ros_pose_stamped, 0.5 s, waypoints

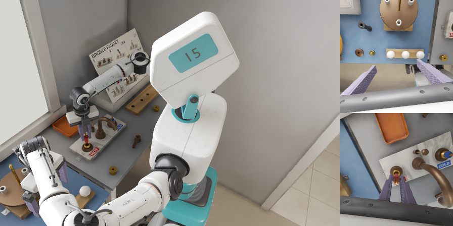R 508 -16 110, 0 -1 -100, -63 -78 1, 21. L 405 338 231, 0 0 -100, 0 -100 0, 128. Base. Camera -2 649 1087, 14 -71 -69, -94 -32 14
right_pose: {position: {x: 0.5081, y: -0.0157, z: 0.1103}, orientation: {x: 0.942, y: -0.335, z: -0.001, w: 0.004}}
right_gripper: {position: 0.0214}
left_pose: {position: {x: 0.4046, y: 0.3385, z: 0.2307}, orientation: {x: -1.000, y: 0.000, z: 0.000, w: 0.000}}
left_gripper: {position: 0.1280}
base: {forward: 0.0000, left: 0.0000, turn_left: 0.000}

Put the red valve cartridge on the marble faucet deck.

right_pose: {position: {x: 0.5081, y: -0.0157, z: 0.0963}, orientation: {x: 0.941, y: -0.339, z: 0.002, w: 0.003}}
right_gripper: {position: 0.0000}
left_pose: {position: {x: 0.4042, y: 0.3385, z: 0.2315}, orientation: {x: -1.000, y: -0.001, z: 0.000, w: 0.000}}
base: {forward: 0.0000, left: 0.0001, turn_left: 0.001}
